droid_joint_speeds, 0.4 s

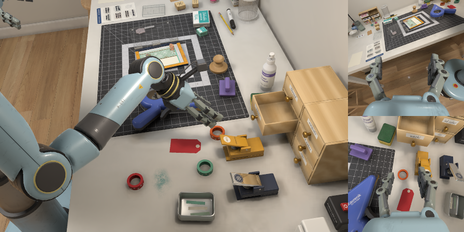R joints -3 24 101 -10 -70 -137, 454 -480 105, 46 -49 -74, -60 -79 15, 60. L joints -8 45 90 -70 56 -98, 440 334 172, 50 -75 -43, -87 -44 -23, 104. Torso joints 543. Camera -40 -808 767, 48 46 -75, 62 -78 -8

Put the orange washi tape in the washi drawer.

[0.16, -0.12, -0.50, -0.12, 0.30, 0.06, 0.43, 0.00, 0.00, 0.00, 0.00, 0.00, 0.00, 0.00, 0.000]
